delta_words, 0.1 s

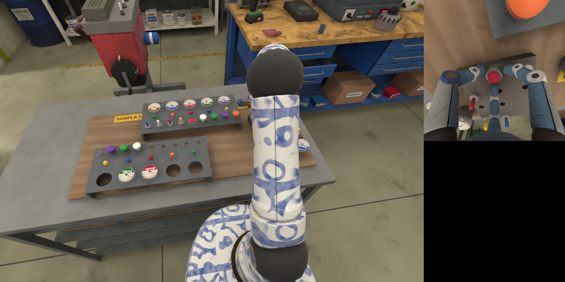R 196 634 564, -1 100 -1, 57 1 82, 39, tips 0 -28 147, 24 14 147, -24 14 147. Base. Camera 1543, 0 80 60, 100 0 0

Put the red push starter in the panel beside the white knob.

R right 0 close 2t500503500i498499500m502499500 B500500500
